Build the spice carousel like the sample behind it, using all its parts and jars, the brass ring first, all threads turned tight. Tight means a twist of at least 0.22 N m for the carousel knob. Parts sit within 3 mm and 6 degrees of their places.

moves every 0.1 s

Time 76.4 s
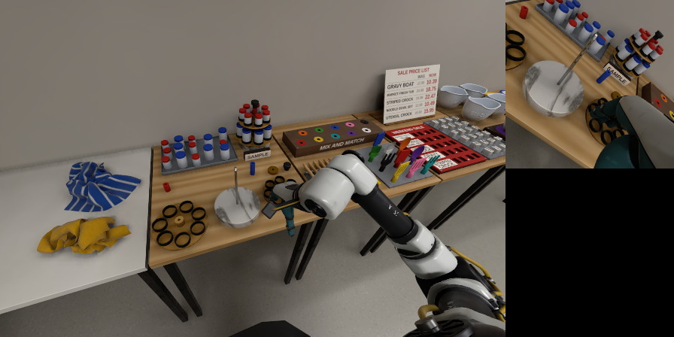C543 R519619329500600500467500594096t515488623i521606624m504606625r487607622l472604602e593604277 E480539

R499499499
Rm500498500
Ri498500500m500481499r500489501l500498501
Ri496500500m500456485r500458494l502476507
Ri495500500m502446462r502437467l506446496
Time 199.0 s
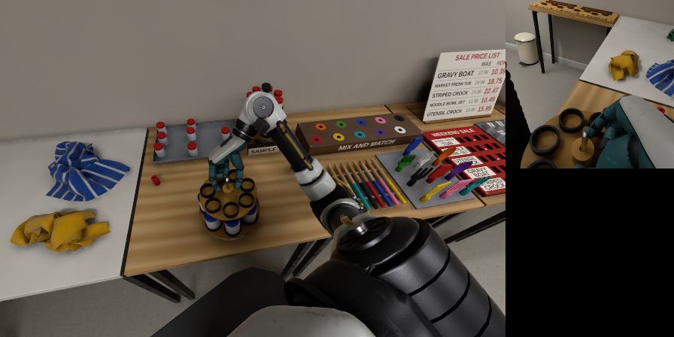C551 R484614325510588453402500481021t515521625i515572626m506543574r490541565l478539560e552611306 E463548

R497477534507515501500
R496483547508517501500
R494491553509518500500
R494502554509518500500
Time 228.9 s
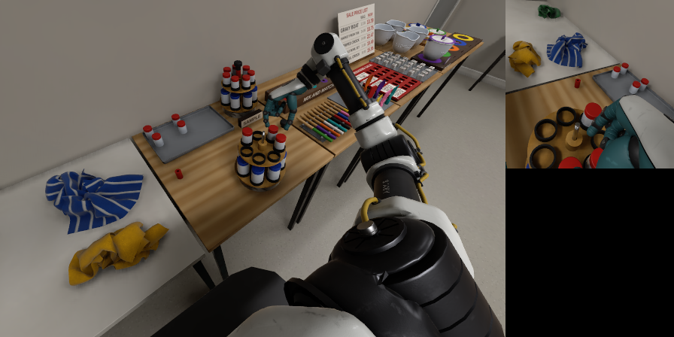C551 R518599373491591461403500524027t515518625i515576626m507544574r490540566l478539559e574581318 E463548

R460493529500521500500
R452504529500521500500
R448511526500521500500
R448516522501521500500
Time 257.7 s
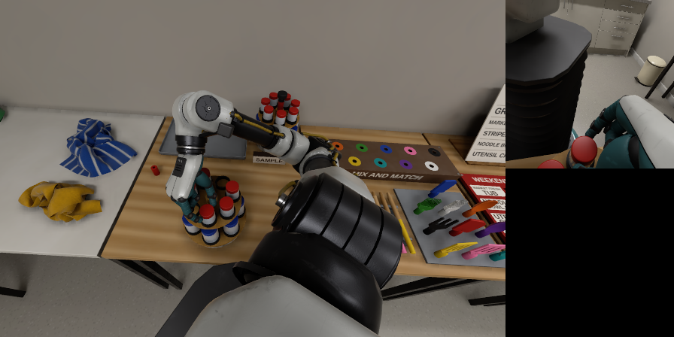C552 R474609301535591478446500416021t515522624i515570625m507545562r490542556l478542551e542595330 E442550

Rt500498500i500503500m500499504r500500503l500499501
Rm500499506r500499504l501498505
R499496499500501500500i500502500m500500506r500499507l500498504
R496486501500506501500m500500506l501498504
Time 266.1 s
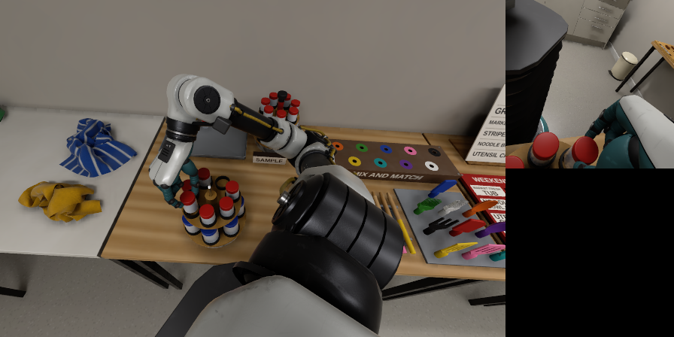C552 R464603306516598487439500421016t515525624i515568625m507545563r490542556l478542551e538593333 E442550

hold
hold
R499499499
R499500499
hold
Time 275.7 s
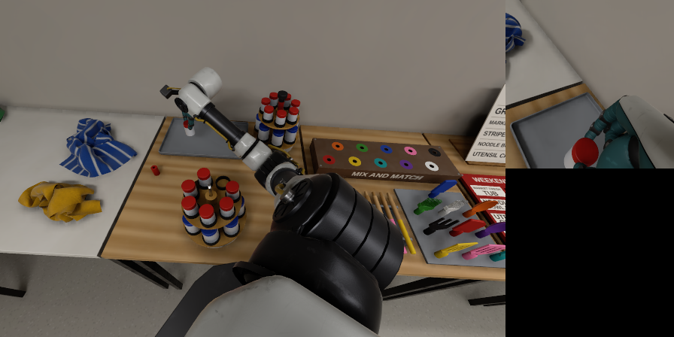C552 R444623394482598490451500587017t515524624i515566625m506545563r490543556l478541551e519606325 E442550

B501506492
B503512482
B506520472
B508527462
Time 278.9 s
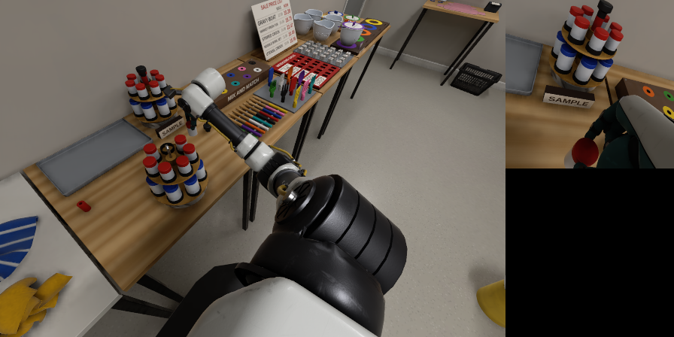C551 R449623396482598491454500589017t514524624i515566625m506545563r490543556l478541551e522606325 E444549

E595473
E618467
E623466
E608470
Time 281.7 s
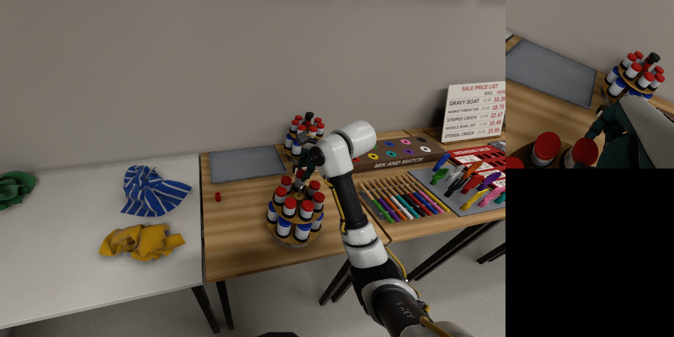C541 R537608364480598499496500600017t514524624i515567625m506545563r490543556l478541551e565617286 E484538

R499503502
R499508502
R499512500
R498511499
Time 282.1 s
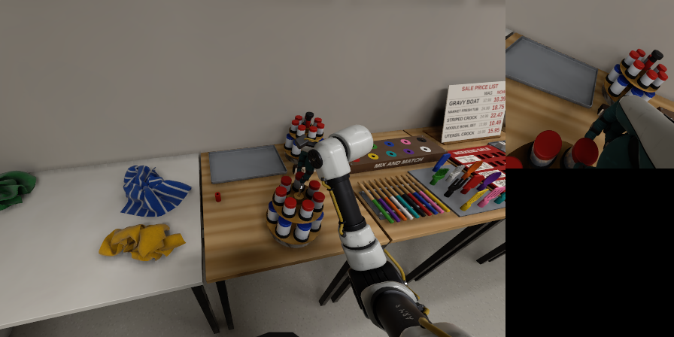C541 R537612365480598499496500600017t514524624i515566625m506545563r490543556l478541551e564618284 E484538

R498507499
R498503499
Rt502509498i501492498
Rt500503500i500497500
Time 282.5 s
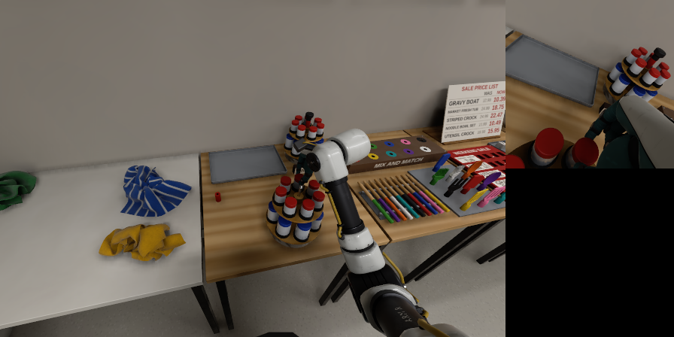C541 R537613365480598499496500600017t515524624i515567625m506545563r490543556l478541551e564619283 E484538

Rt500499500i500501500
Rt500496500i500503500
R499499499t500495500i500504500
hold
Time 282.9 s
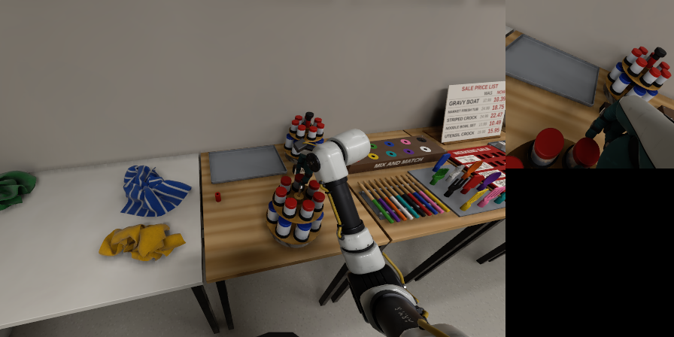C541 R537613365480598499496500600024t514519624i515571626m506545563r490543556l478541551e564619283 E484538

Rt500499500i500504500m500499503r500499502l500499501
Rm500499507r500497503l501497503
Rm500498507r500499505l501498505
Rm500500506r500499504
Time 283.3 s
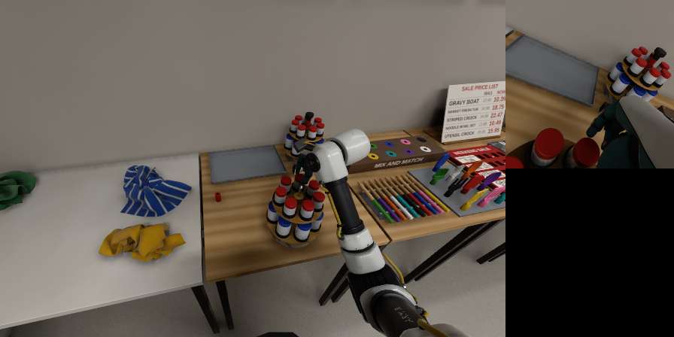C541 R537613365480598499496500600025t514519624i515574626m506543570r490541560l479539555e563619283 E484538

Rm500500504l500500502
Rm500500503r500500502l500500502
Rm500500502r500500502
Rr500500502
Rr500500502l501500502
Rr500500502
Rr500500502
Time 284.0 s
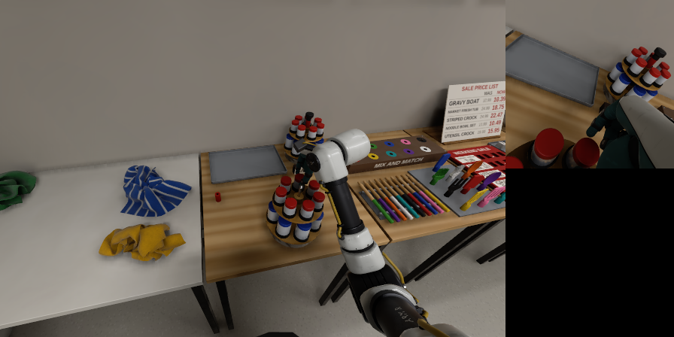C541 R537613365480598499496500600025t514519624i515574626m506543574r490541564l479539558e563619283 E484538

Rl500500501
hold
R499499500
hold
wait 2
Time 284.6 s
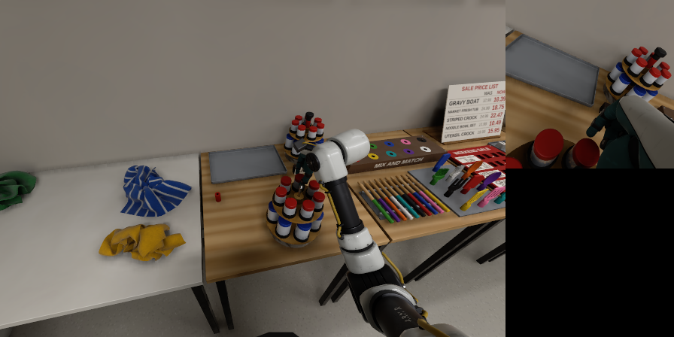C541 R537614366480598499496500600025t514519624i515574626m506543574r490541566l479539560e563619283 E484538

R496486499501494500500
R491475501501488500500t501504500i500496500
R479469504501483500500i501495499l500500499
R466475506500480500500i500497500l500501500
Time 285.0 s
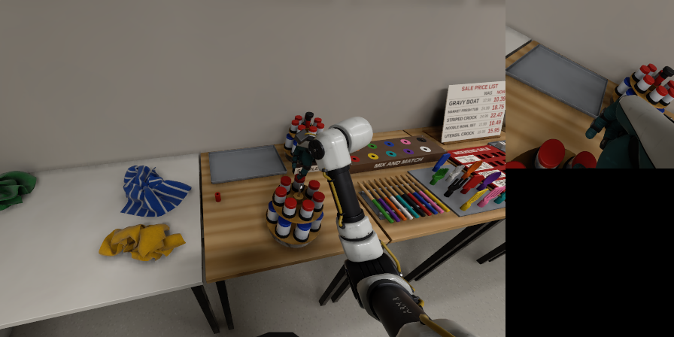C541 R532606367480598497481499598020t515522624i516571625m506543574r490541566l479539559e562615288 E484538

R452486508500479500500t500503500i500496500
R444498510500479500500t500499500i500501500
R443512511500481500500t500504499i500496499
R445521510500482500500t499500500i500501500l500499500
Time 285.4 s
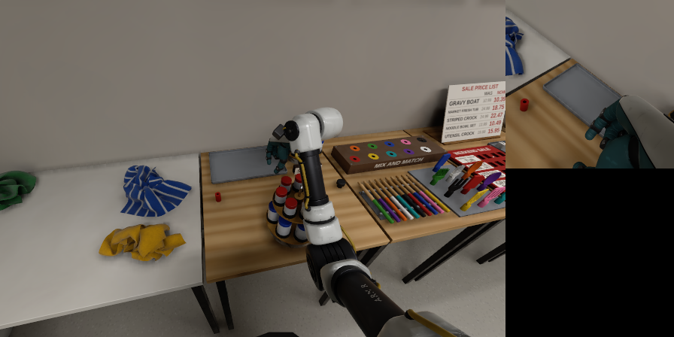C541 R513607371482598491455500589016t515524624i516568625m506543574r490541566l478540560e542613296 E484538

R448529509500483500500t500500501
R450532509500482500500t500499501
R450534509500481500500
R450534509501480500500
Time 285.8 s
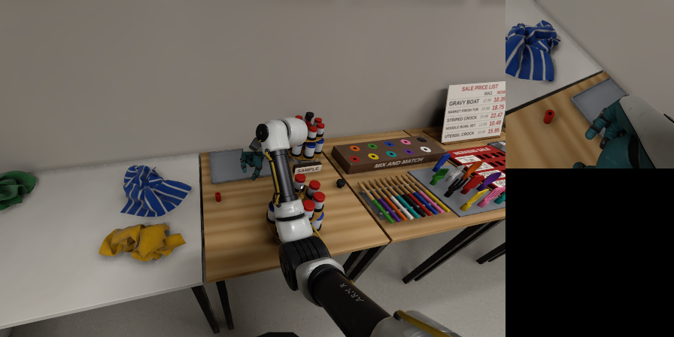C541 R494620375485598486435501576018t515524625i516570625m506544574r490541566l478539560e527612296 E484538

R450535508501481501500
R450534508501482501500
R450535508501484500500
R453534508501488500500
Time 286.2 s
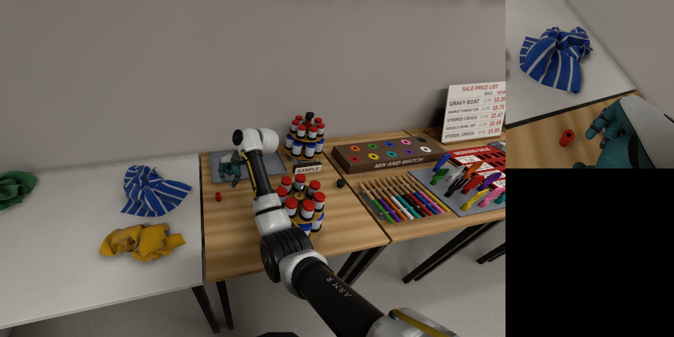C541 R476633378488598483419500559018t515524625i516570625m506544574r490541566l478539560e516606298 E484538

R461530506501492500500
R471524505500496500500
R484513503501498500500
hold
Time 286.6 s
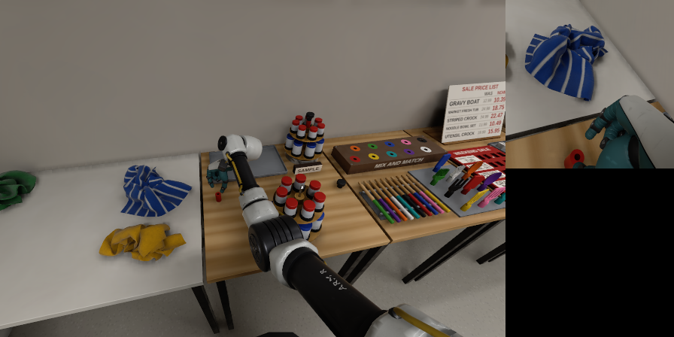C541 R466642380489598482416500554018t515524625i516570625m506544574r490541566l478539560e510599300 E484538

R499499499
hold
hold
R499507499
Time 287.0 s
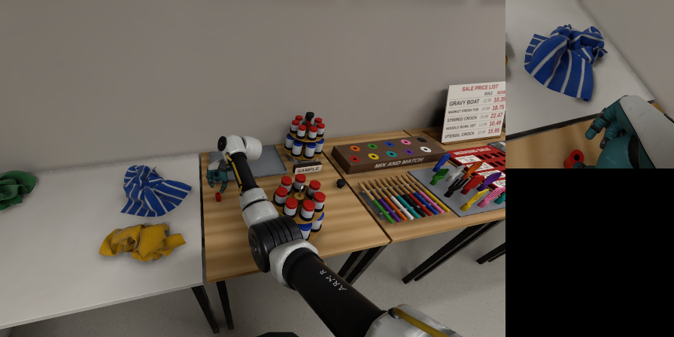C541 R466642380489598483416500554018t515524625i516570625m506544574r490541566l478539560e510599300 E484538

R500516499
R500521498
R500518498
R500513498
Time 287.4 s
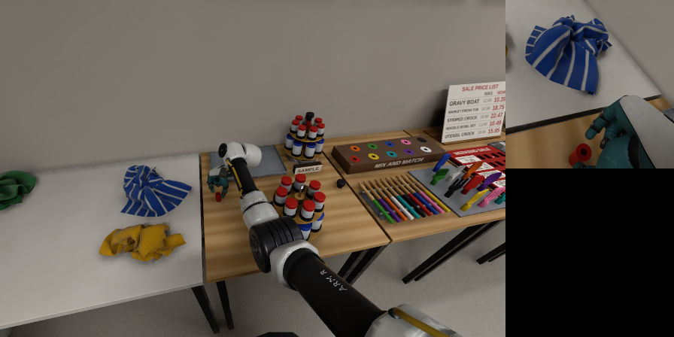C541 R466649380489598483416500554018t515524625i516570625m506544574r490541566l478539560e511600300 E484538

R500508499
R500503499
hold
hold
Rt500506500i499496500
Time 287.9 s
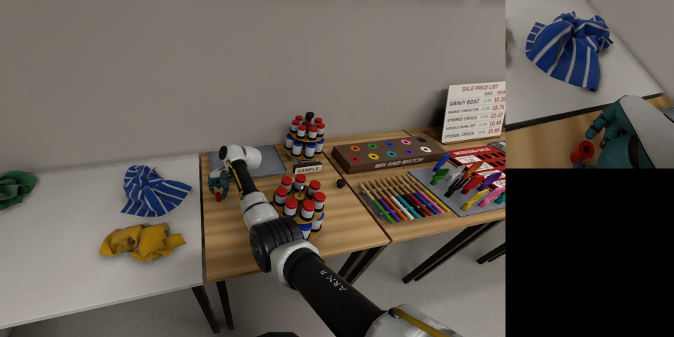C541 R466651380489598483416500554018t515524625i516570625m506544574r490541566l478539560e511600300 E484538

hold
Rt500506500i500495500
Rt500505500i500495500
Rt500505500i500495500
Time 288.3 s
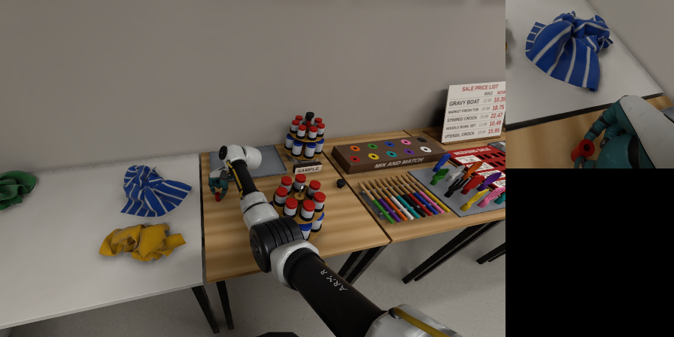C541 R466651380489598483416500554009t515531625i515565626m506543574r490541566l478539560e511600300 E484538

Rt500501499i500498499
Rt501505498i501495498m500500499r500500499l501501499
Rt501506498i501494498m500500497r500500497l501500497
R501496498l501500497
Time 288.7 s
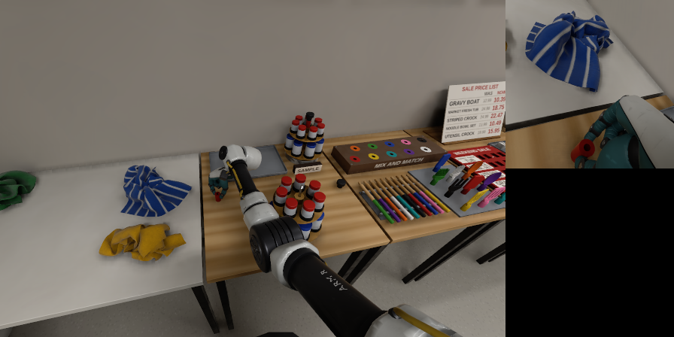C541 R466651380489598483416500554007t515531624i515564625m506544573r490541564l479539558e511600300 E484538

R508485497500501500500m500500497r500500497
R518471496m500500497r500500497l500500498
R531459495500502500500m500500497
R539454494
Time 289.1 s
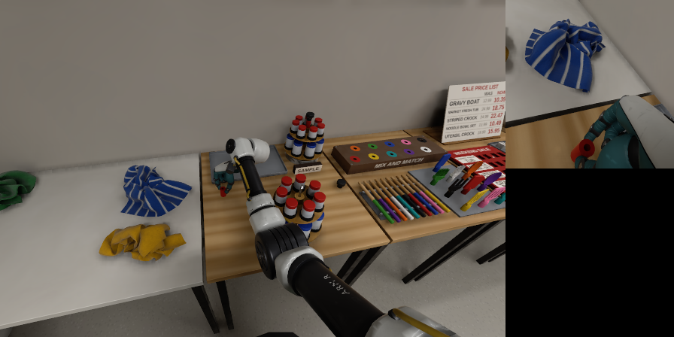C541 R474641379488598483417500556008t515531624i515564625m507544568r490541561l479539555e514604299 E484538

R544453493m500500498r500501498l500501499
R545452492499501500500
R546453492499502500500
R546454491
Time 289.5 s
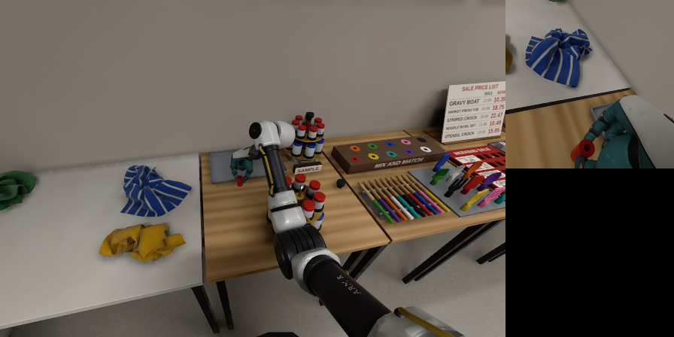C541 R491624377488598484418499557008t515531624i515564625m507544567r490541559l479540554e524607299 E484538

R546455490499501500500
R546455489500501500500
R547455488500502500500
R548458486500502500500
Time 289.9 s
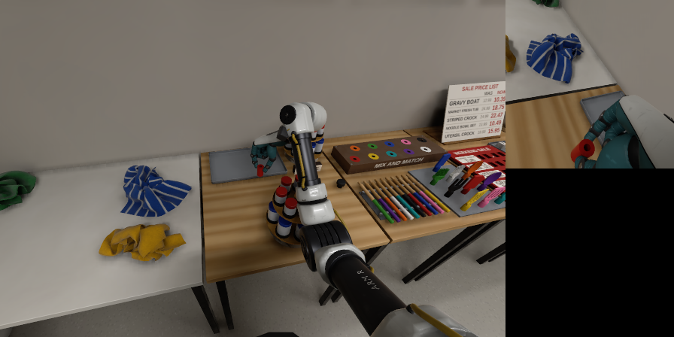C541 R508608373487598484419499559007t515531624i515564625m507544567r490541559l479540554e538606302 E484538

R549462482499502500500
R551468478499502500500
R552477473
R551485469500501500500
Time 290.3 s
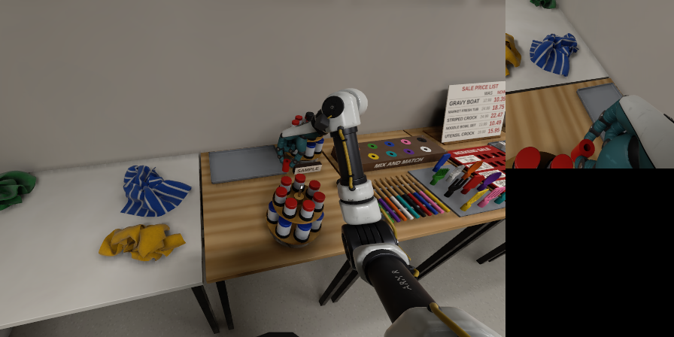C541 R528597364487598484421500561007t515531624i515564625m507544567r490541559l479540554e561603301 E484538

R543495469
R532500473
R517501483
hold
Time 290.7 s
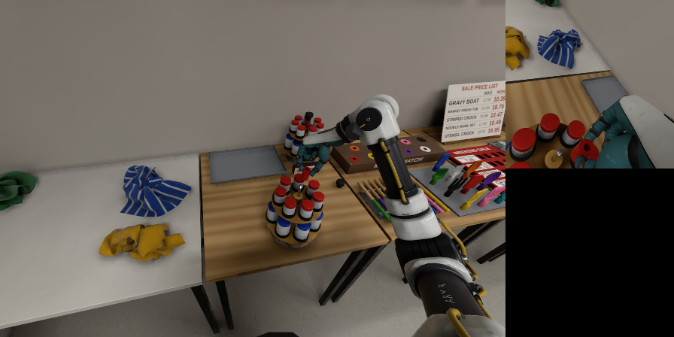C541 R538597356487598484421500561007t515531624i515564625m507544567r490541559l479540554e584599291 E484538

hold
hold
hold
R497498493
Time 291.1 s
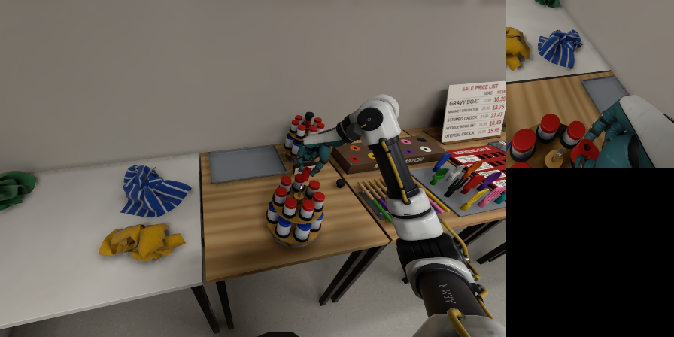C541 R538597356487598484421500561007t515531624i515564625m507544567r490541559l479540554e585598290 E484538

R493498488
R491498486
R492499488
R495499491
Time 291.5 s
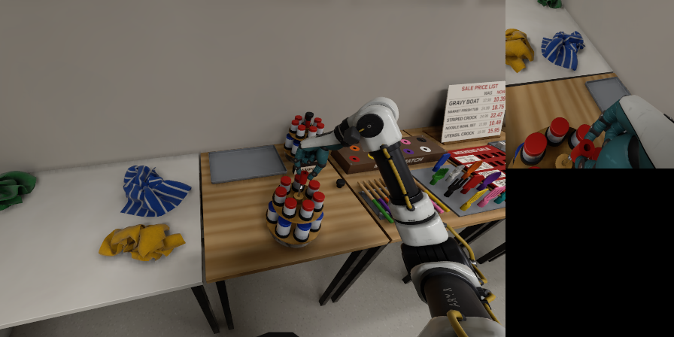C541 R536597352487598484421500561007t515531624i515564625m507544567r490541559l479540554e587599288 E484538

R497501495
R498501497
R498502499
R499504499
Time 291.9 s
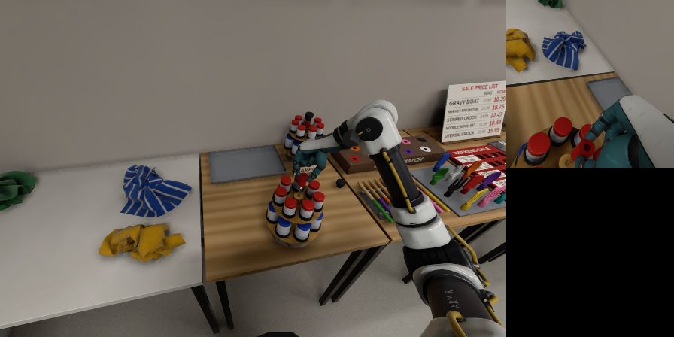C541 R535598351487598484421500561007t515531624i515564625m507544567r490541559l479540554e587599287 E484538

R499506499
hold
R499501499
R499499499
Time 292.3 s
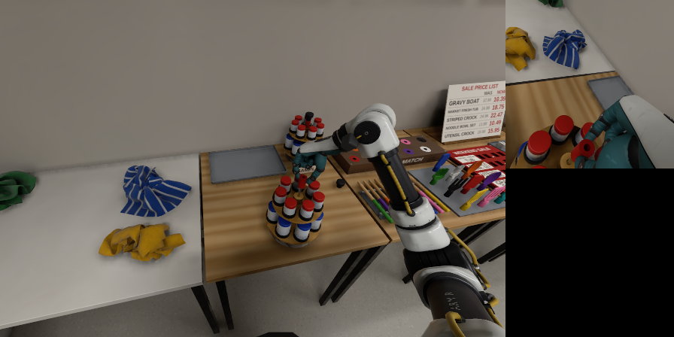C541 R535600351487598484421500561007t515531624i515564625m507544567r490541559l479540554e587600286 E484538

hold
hold
R499512499
R499524499
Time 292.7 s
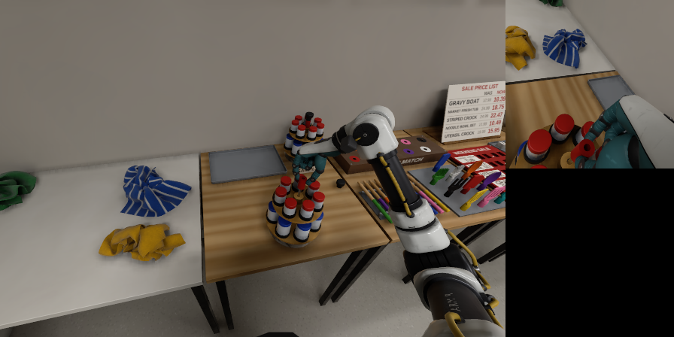C541 R535603351487598484421500561007t515531624i515564625m507544567r490541559l479540554e588600286 E484538

R499529498
R499521499t501505499i500497499l500501499
R499510499t500502500i500499500l500500499
R499503499t500499500i500501500l500500501
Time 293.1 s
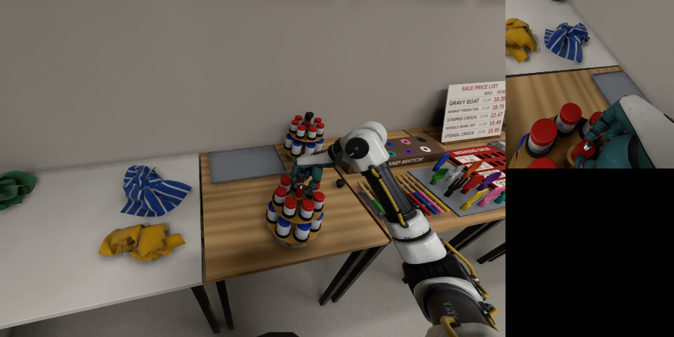C541 R535611351487598484421500561008t515531625i515565625m507544567r490541559l478540554e587604282 E484538

Rt500496500i500503500l500499501
Ri500503500
Rt500496500i500502500r500500501
Rm500500502r500499503l501500502
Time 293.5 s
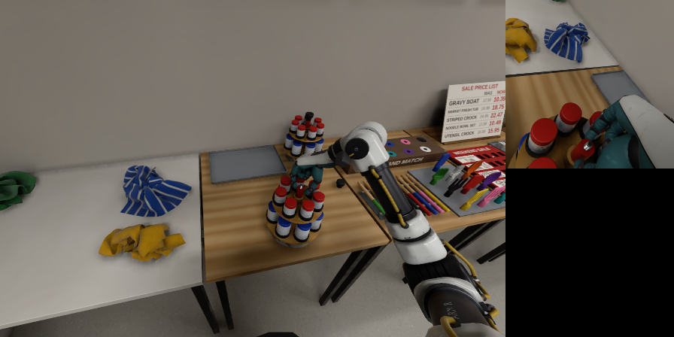C541 R535611351487598484421500561014t515527624i515568625m507544567r490541560l478540555e587604282 E484538

Rr500499505l500500503
Rm500500502r500499505
Rm500500502r500500502l500500502
Rm500500502r500500502
Rm500500502l501499502
Rm500500502l501500501
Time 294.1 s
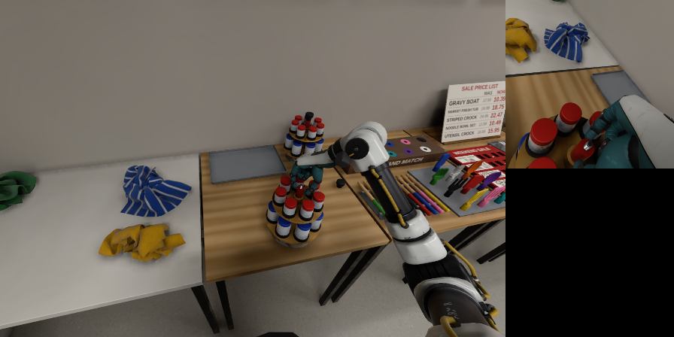C541 R535611351487598484421500561015t515526624i515568625m507543571r491540566l479539559e587604282 E484538

Rm500500502
R502493501500503500500m500500502
R507483504501507499500m500500502
R518477511502512498500t500490500i500509500
R531478519502516497500
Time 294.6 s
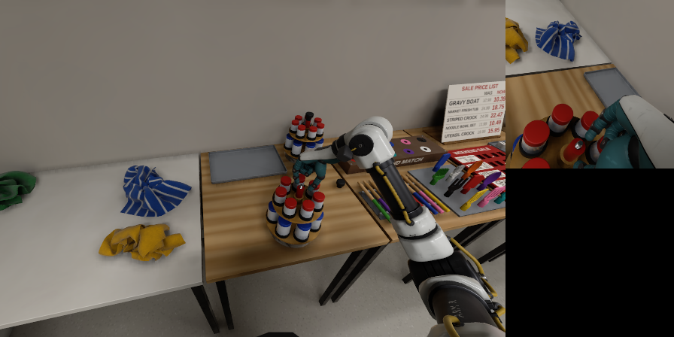C541 R538606353487598486426500567018t515524625i515570625m507543574r491540566l479539559e590601282 E484538

R541489527502519497500t500493500
R545502531503520497500
R544515533503520497500
R541525532503520496500
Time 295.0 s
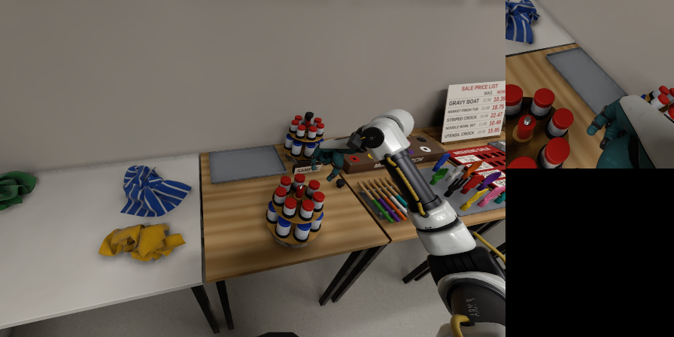C541 R554606364488599492445500583028t515517625i515577625m507543574r491540566l479539559e595596281 E484538

R538531532502520496500
R536534531502520496500
R535535532502520496500
R535536533502521495500
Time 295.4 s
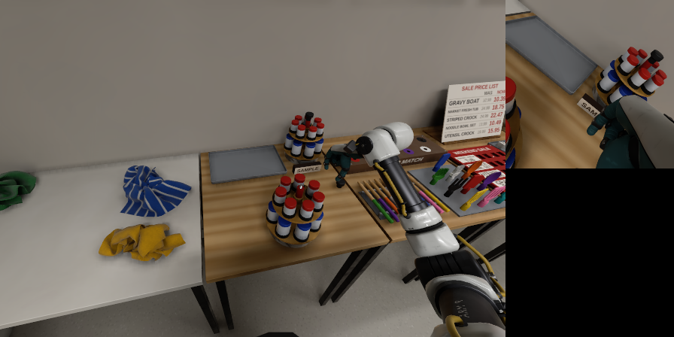C541 R569619377490599497468500595029t515516625i515577625m507543574r491540566l479539559e590601282 E484538

R534536533502521495500
R534535533501521495500
R534534533501520495500
R534534533501520495500
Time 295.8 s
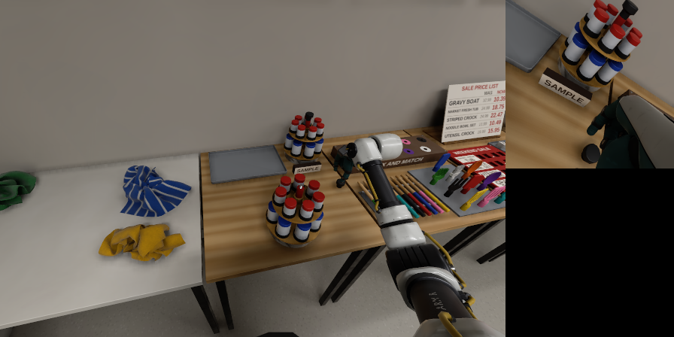C541 R583632390495600499495500600029t515516625i515577625m507543574r491540566l479539559e579605289 E484538

R530530529501517495500
R523524522500513496500
R515515514500508497500
R506507506
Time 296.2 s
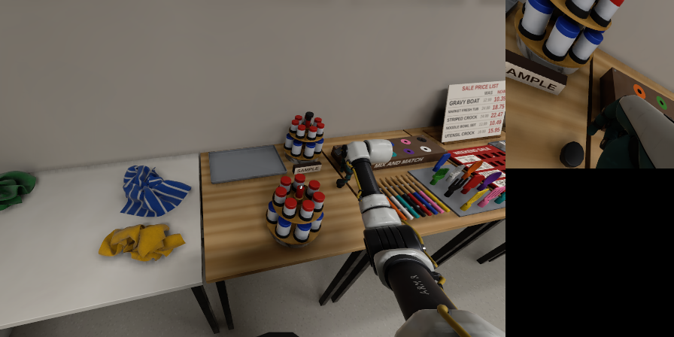C541 R593642399500600499513501599029t515516625i515577625m507543574r491540566l479539559e570601298 E484538

hold
hold
hold
R498498499
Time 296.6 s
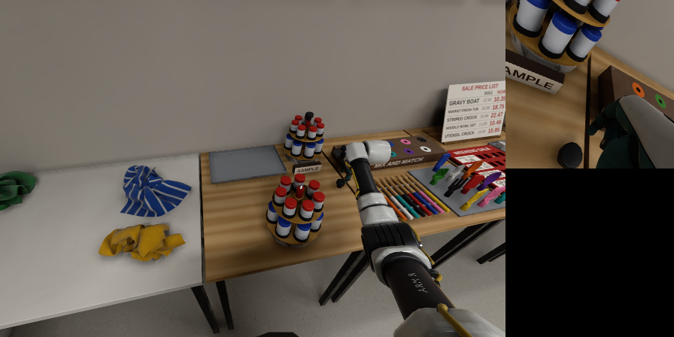C541 R594643400500600500514500599029t515516625i515577625m507543574r491540566l479539559e570601298 E484538

R498499499
R498506499
R497514498
R498520498
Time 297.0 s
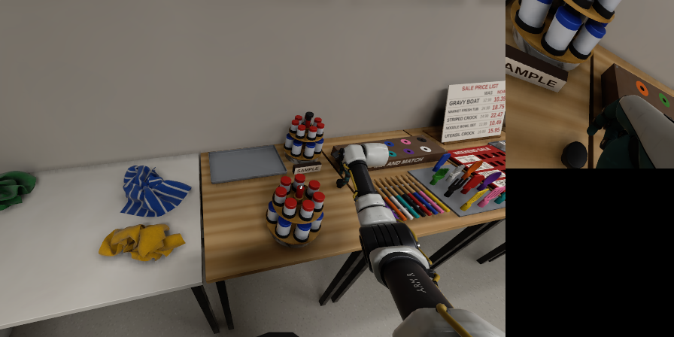C541 R593646400500600500514500599029t515516625i515577625m507543574r491540566l479539559e569601299 E484538

R498519498
R499513498
R499507498
hold
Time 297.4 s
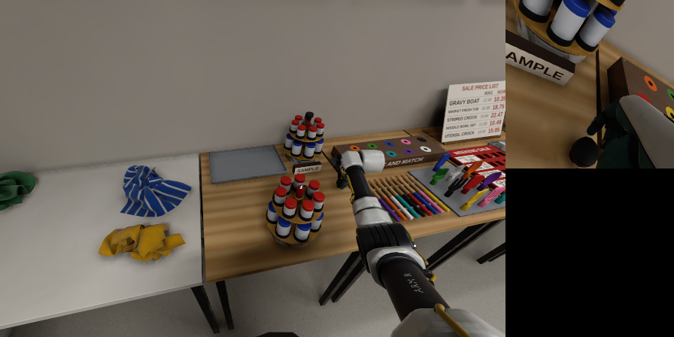C541 R593653400500600500514500599029t515516625i515577625m507543574r491540566l479539559e567602299 E484538

hold
R499498499
Rt500506500i500496500
hold
Rt500506500i500495500
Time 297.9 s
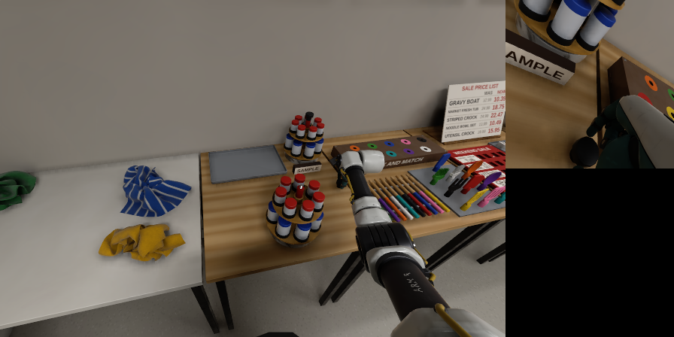C541 R593653400500600500514500599023t515521625i515574625m507543574r491540566l479539559e567602299 E484538

Rt500505500i500496500
Rt500505500i500496500
Rt500499500i500499500
Rt500503499i500496499
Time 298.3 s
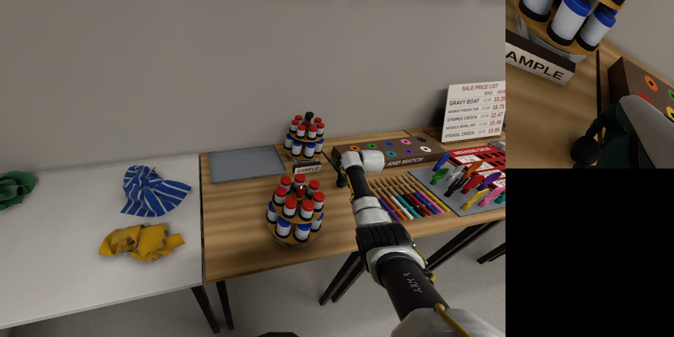C541 R593653400500600500514500599019t515523625i515571625m507543574r491540566l479539559e567602299 E484538

Rt501508498i501492498m500500497r500500497l500500498
R497495496500496500500t501509498
R493490493500489500500t501509498i501493499m500500497r500500497l500500497
R484485487500482500500m500500497r499500497
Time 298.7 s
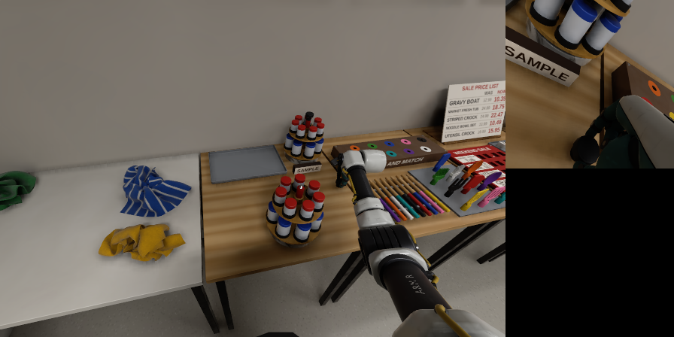C541 R592651399500600500505500600017t515525624i515570625m507543570r491540562l479540556e568602298 E484538

R472483478501479500500m500500497l501501498
R461482470500477500500t500507499i500492499m500500497r500500497l501501498
R455482465500477501500
R454482464500477501500i501492498m500500497r500501497l500500498
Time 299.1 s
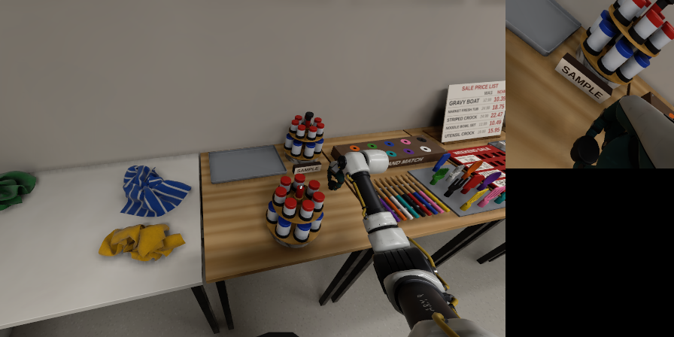C541 R578645388500600501476499597017t515525624i515570625m507543567r490540559l479540554e575609288 E484538

R457485466500478501500
R464489472499478500500t500508498m500500497r500501498l500500498
R475493481499479500500
R486495489499484501500
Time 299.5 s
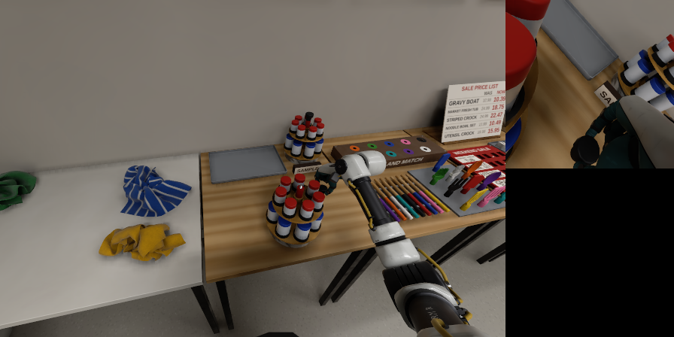C541 R566642379501600500451500587017t515525624i515570625m507543564r490541557l479540552e580611281 E484538

R494497495500491501500m500502499r499501499l500501499
hold
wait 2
R499497499
R499493499e500495501
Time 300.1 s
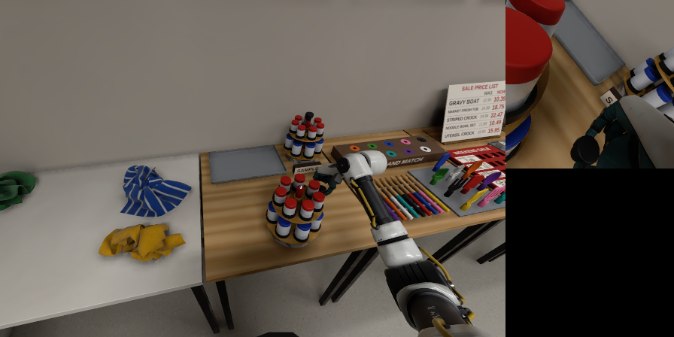C541 R565642379500600500447500585018t515525624i515570625m507545563r490542556l478541551e580611281 E484538

R499486499e499488501
R500478499e498480501
R500472499e498475501
R499469499e498473501
